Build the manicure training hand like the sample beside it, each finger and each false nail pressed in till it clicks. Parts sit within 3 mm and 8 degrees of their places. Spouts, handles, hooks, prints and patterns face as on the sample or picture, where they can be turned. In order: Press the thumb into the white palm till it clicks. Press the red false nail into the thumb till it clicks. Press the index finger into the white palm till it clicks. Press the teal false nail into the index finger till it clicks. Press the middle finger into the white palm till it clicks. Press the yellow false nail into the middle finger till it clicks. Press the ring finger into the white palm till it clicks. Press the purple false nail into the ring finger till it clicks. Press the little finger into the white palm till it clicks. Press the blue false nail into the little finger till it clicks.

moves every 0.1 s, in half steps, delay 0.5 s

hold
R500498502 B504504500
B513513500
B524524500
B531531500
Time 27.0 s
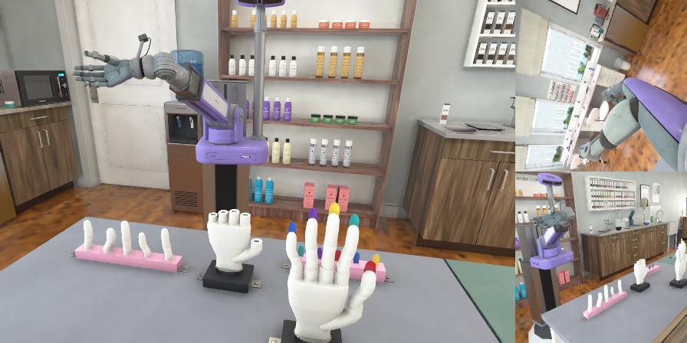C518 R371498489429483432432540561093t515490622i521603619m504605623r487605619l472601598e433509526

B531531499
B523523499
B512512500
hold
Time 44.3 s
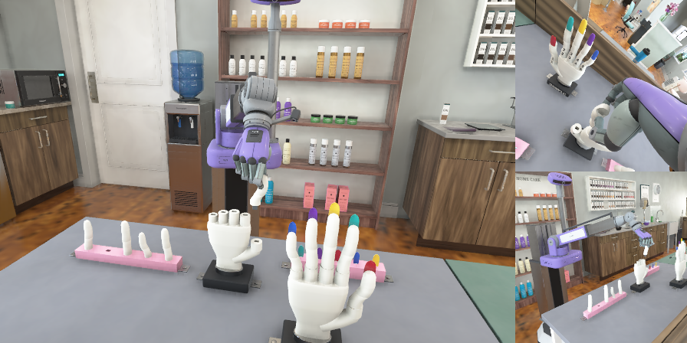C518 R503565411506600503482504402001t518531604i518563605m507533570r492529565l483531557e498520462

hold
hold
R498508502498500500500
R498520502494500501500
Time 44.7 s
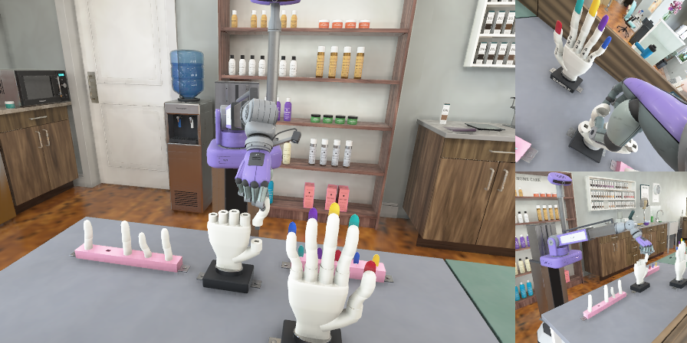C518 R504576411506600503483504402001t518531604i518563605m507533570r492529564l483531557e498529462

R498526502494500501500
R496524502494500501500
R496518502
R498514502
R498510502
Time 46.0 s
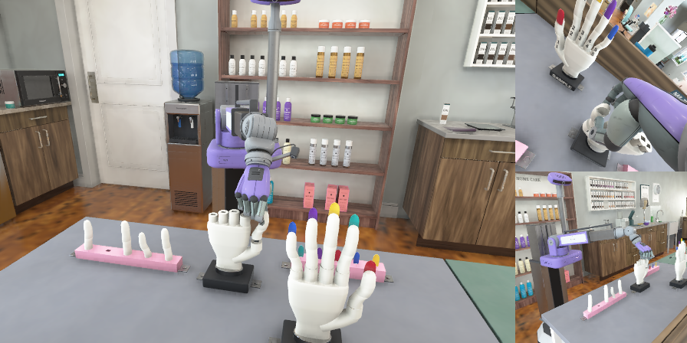C518 R504585411505600499483500402001t518532604i518564606m507533570r492529564l483531556e498538464

R498510502
R498512502
R498516502
hold
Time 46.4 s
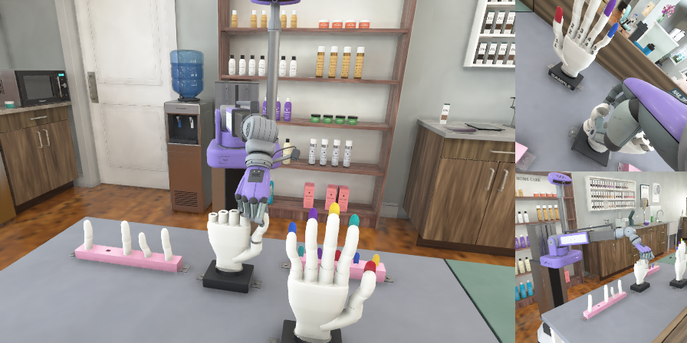C518 R504587411505600498479499402001t518531604i519563605m507533570r492529564l483531556e499540464

R498518502
hold
hold
R498520502
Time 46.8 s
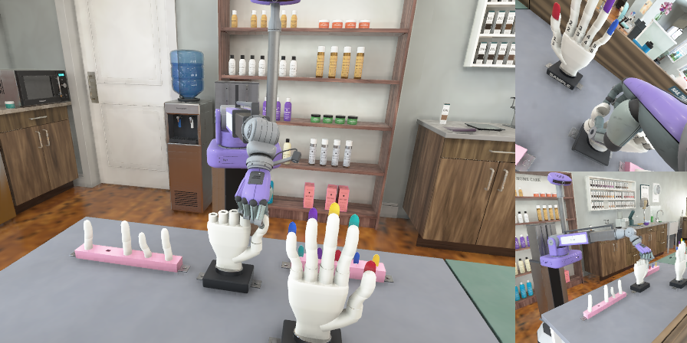C518 R504587411505600498478499402001t518532604i518563605m507532570r492529564l483531556e500540464

R498522502
hold
hold
R498524502
R498526502
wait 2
R500528502t501517491i504482488l501500502
R500530502t502522488i505478484
Rt502522487
Rl500500501
Ri505478485m500500499
hold
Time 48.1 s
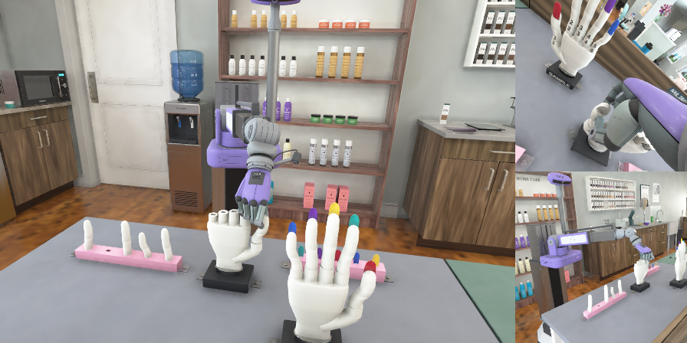C518 R504587410503600498479498402001t518531604i518563604m507532570r492529563l483531556e500540464

hold
R498534502
R500536502
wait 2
R500522504t501519489i504481488
R500510504t501513493i503487493l501500500
R500502502t500505498i501495498
R498496502t500500499i499500500l500500499
R498494502t500499500i498500500l499500500
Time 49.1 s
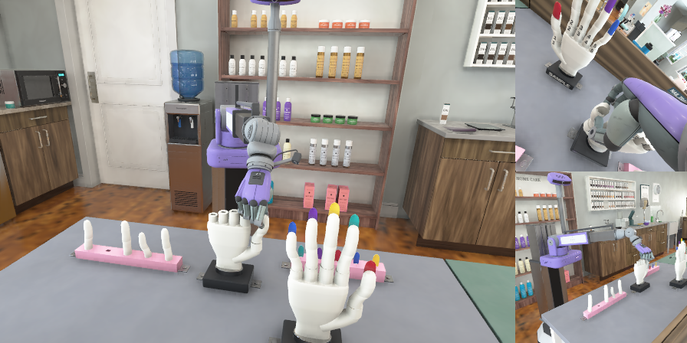C518 R504587410503600497479498402001t519531604i518562604m507532570r492529562l482531556e500541464

Rt500498500i499500500l500500501
R500496502500500502500i500500499l500500501
R500496502501500508500t500497500i499502499l501500500
R500496502504500516500t500497500i500503500
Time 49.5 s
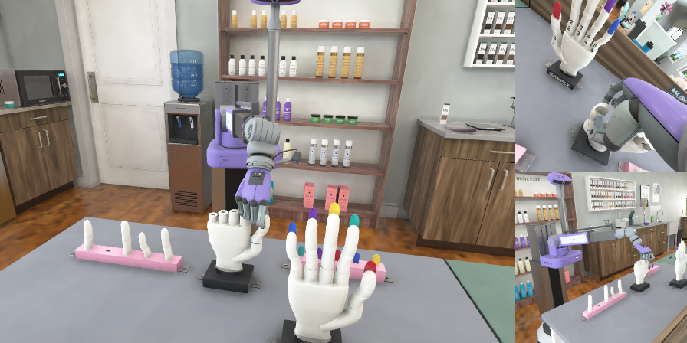C518 R504587411504600499479500402001t519531605i520563605m507532570r492529563l482531556e500540464

R498496502504500524500t500498499
R498496502505500526500t499500499m500501508r500499505l500501504
R498496502504500524500i499501500m500501511r500501510l500500505
R500498502504500516500t499501500m499503512r499502508l500501510
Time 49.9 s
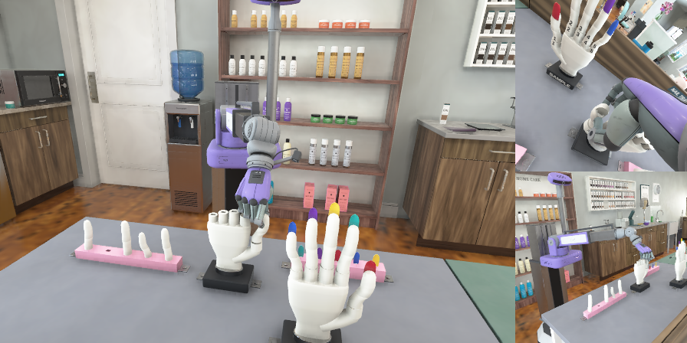C518 R504587411502600499478499402005t519529605i518565604m507532570r492529563l482530556e501539464

Rm499503509r499502508l501501510
Rm500501503r499502506l500502508
R496498502m500501503r500501504l500501504
Rm500501503r500501502l500501502
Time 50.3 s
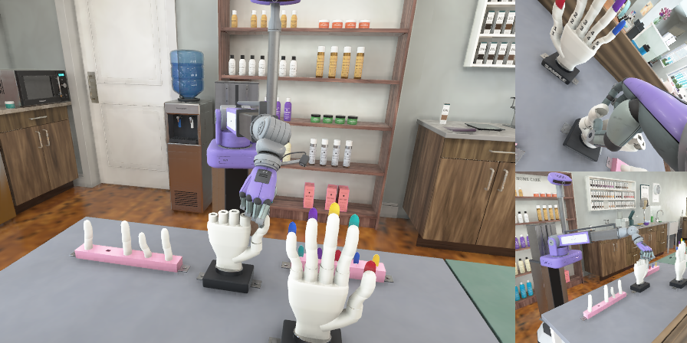C518 R504586411488599502479499402008t518527604i518567605m507533574r492528566l482531558e506538463

Rr500500501l500500502
Rt500502500i500499500
R500500500t500505500i501496500
R504504498
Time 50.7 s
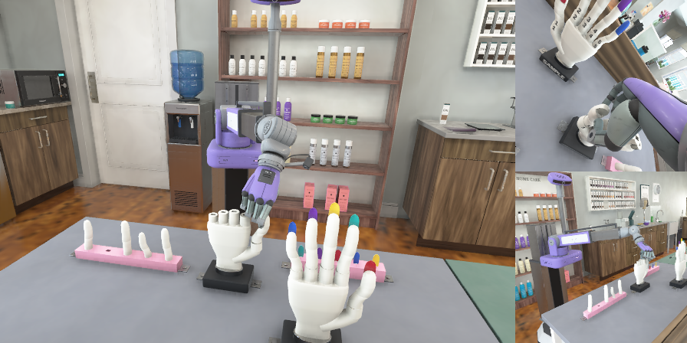C518 R504586411483599503479499402009t518528604i518568605m507535583r491531577l482532568e509539462

Ri501496500
Rt500499499i500498499
Rt501504497i501494497m500499497r500499497l501500498
Rt501509496i501491495m500498496r500499496l502499496
Rt502510496i502490495m500498496r500499496
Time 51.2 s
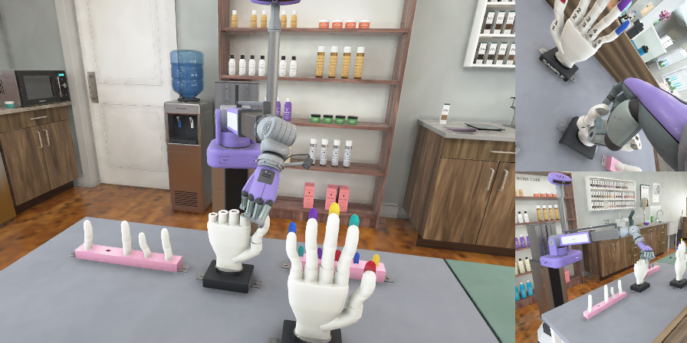C518 R504586411483599503479499402007t518529604i518567605m506536586r491531578l481532570e509539462

Rt502512496i502489495m500498496r500499496l502500496
Rm500498496r500499496l502500496
R498502500t501512495m500499496r500499496l501500496
R496508500m500499496r500499496l501499496
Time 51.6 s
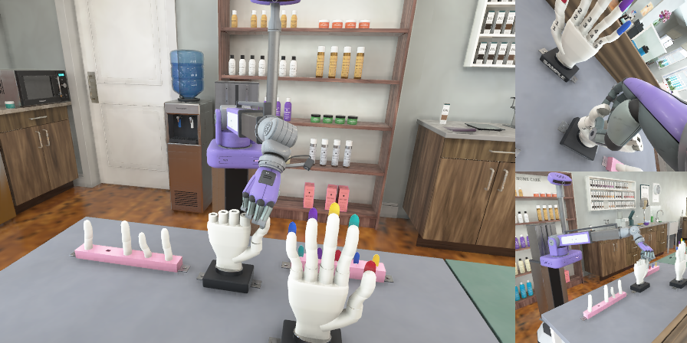C518 R504587410483599503479499402004t517530604i518564604m506536586r491531578l482532570e509539461

R496512500m500499496r500499496l500499496
R498514502m500499496r500499496
R498516500m500499496r500499496l500500498
R498518500m500500496r500500496l500501498
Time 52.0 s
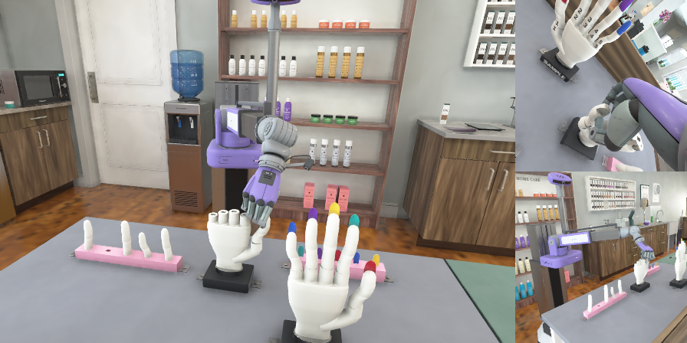C518 R504587410483599503479500402002t518531604i519563604m507533581r491530573l483531564e509539461

R496518500
Rm500500497r500500497
hold
Rm500501498r500500497
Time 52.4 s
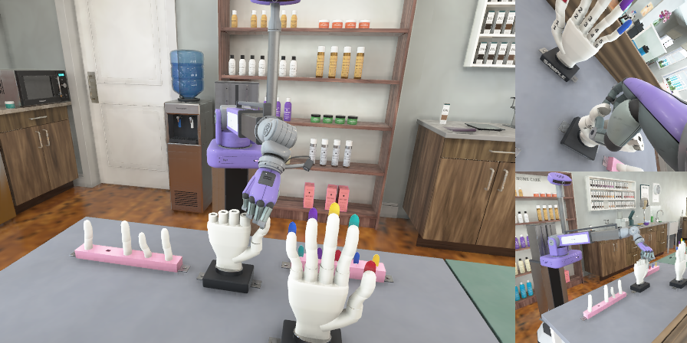C518 R504587411483599503479499402001t518531604i519563604m507532575r492529569l483530559e509540461

hold
Rt501514494i502487494m500501500r500501498
R496518498t503520489i504481489m500500501l501500501
R496520498t503522488i504480488
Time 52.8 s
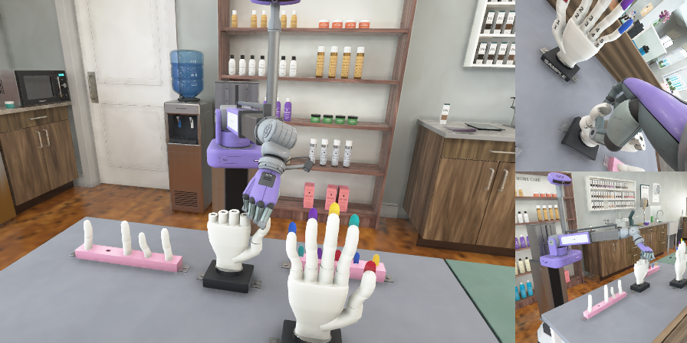C518 R504588411484599503479499402001t517531604i519563603m507532571r492528566l483531557e509540461

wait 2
Rm500500499
hold
R500520498502500502500
R500516498
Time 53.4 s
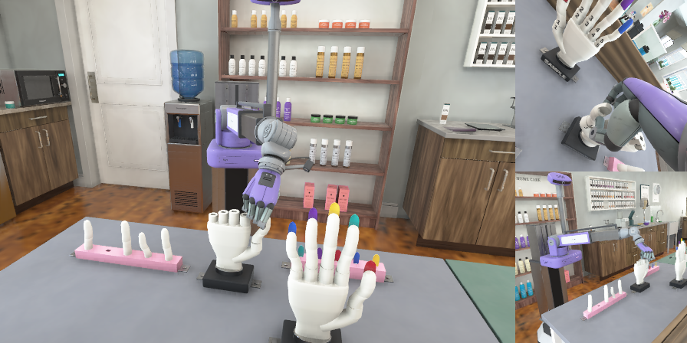C518 R504588411484599503479499402001t517532603i519562603m507533570r492529565l483531557e509541461

R500508498
R500500498
R498494498
R500492498
Rt503522486i505480486r500500498
hold
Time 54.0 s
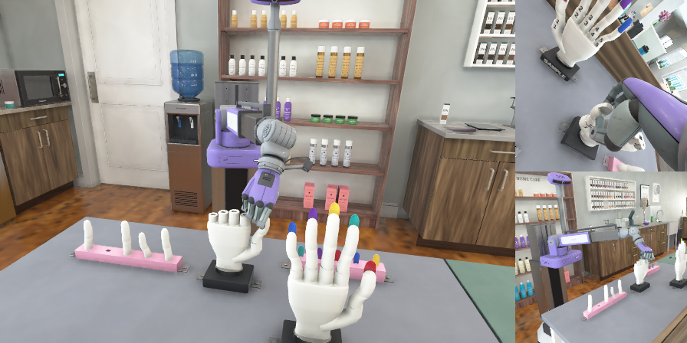C518 R504588411484599503479499402000t517532603i519562603m507532570r492529565l483531557e509541461

hold
R502494500
R502492500
hold
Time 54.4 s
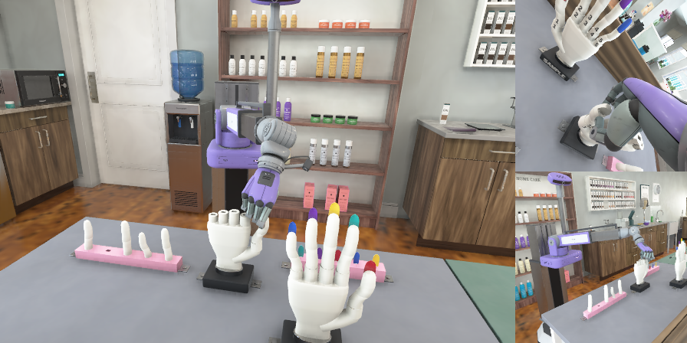C518 R504587411483599503479500402000t517532605i519561604m507532570r492529565l483531557e509540461

hold
Rt501512493i502489493r500500499l500500501
R500496498t500500499i500500499r500500501l500500501
Rt500499500i500501500r499500500l501500500
Rt500499500r500500499l501500500
R500498500t500499500i499500500r500500499
Rt501499499i500501500
Rt500495500i499504500m500500501r500500501l500500501
R498494502t499492499i499508500m500501508r500500503l499500505
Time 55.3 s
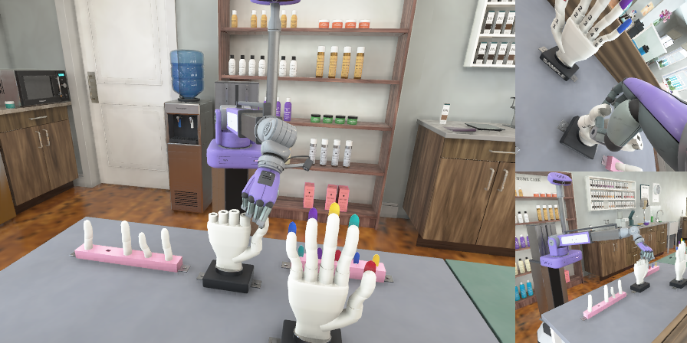C518 R504587411483598503479500402000t517532605i518561605m507532570r492529565l483531557e509539462

R498480502t500493499i499506500m500502509r499501509
R502466504t501498499m500502509l500501509
R513464509496500498500t501501499m500503508r499502508l500501507
R532474515492500499500m500502507r500502505l500501507
R559492526486502497500m500501505r500501503l500500502
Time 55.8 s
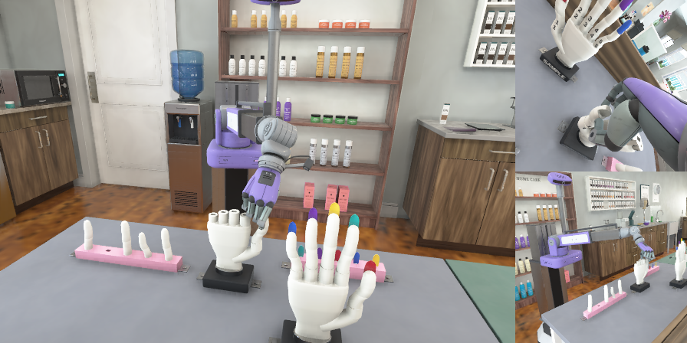C518 R504587410483598503479500402009t517526605i517568606m507533572r492529566l483531558e509539461

R582510536479502496500t500502500i500497500m499501504r500501502l500501504
R595526542473502493500t500505500i501495499
R599534542469502491500i501495499
R601538542469502491500i501495499
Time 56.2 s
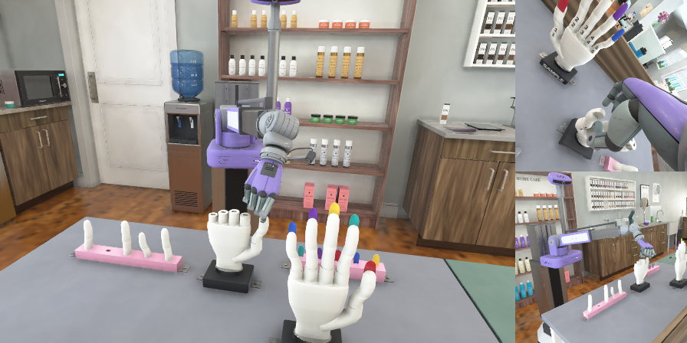C518 R506581411484599502479498402014t517524604i517571606m507535582r491530575l483532566e510535462

R599540542471500493500t500502500i500495499l500500501
R597546542477500494500t500502500
R588548537483502496500t500502500i500498500
R576548530t500503500
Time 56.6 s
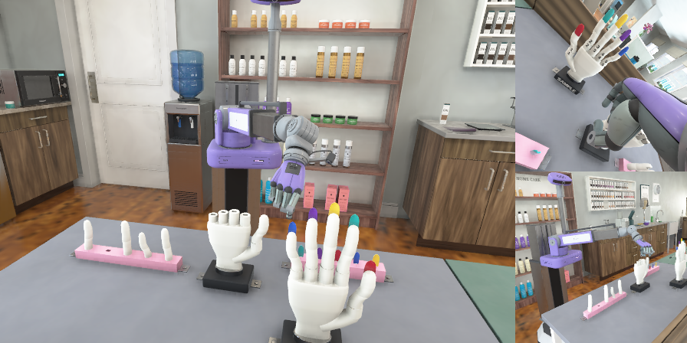C518 R523584417487598487477484404010t517527604i518568605m506536586r491532578l482532570e522540473

R559542524498500498500t500501499i500497499r500499499
R536534516t500499500i500499500
R517524508t501500500
Rt500501500i500501500r500500499
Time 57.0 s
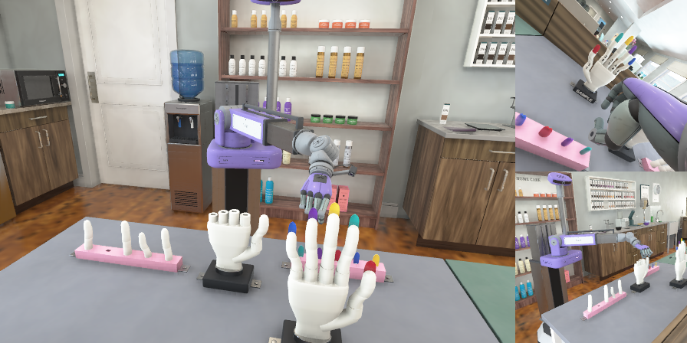C518 R544593425490594469475467409004t517530604i518563604m506536587r491532579l482532570e538553488

R500502502t500502500i500501500
hold
hold
R498502496504500500500
